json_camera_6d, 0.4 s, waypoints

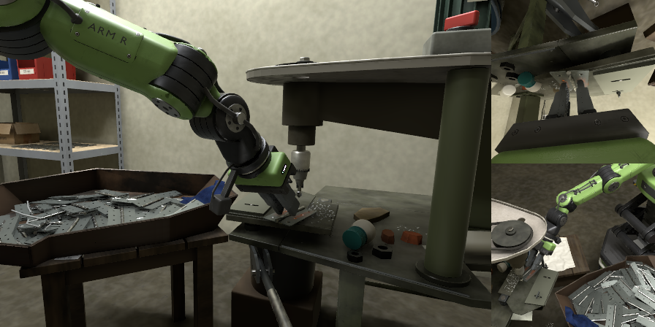R 74 77 556, 49 63 60, -78 1 63, 18. Camera 654, 1 -99 -17
{"arm": {"position": [0.074, 0.077, 0.556], "rotation": [-0.395, 0.776, -0.491, -0.775, 0.005, 0.632], "gripper": 0.018}}

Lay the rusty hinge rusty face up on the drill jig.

{"arm": {"position": [0.067, 0.064, 0.552], "rotation": [-0.395, 0.776, -0.491, -0.775, 0.005, 0.631], "gripper": 0.018}}
